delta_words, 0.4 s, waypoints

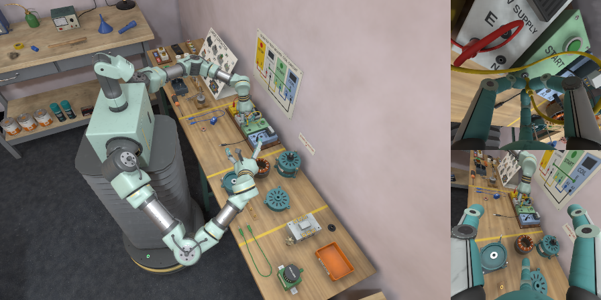R 86 918 708, 9 34 94, 98 11 -13, 142, tips 0 -82 147, 71 41 147, -71 41 147. L 117 1148 1115, 14 96 -22, 98 -10 16, 8, tips 0 14 132, 7 -4 138, -11 -7 132. Base. Camera 1220, 0 78 62, 100 0 0

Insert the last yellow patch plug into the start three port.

R near 1 L left 1 down 5 away 1 tipleft 1 close 8t500489491i494503497m511512488 B500500500
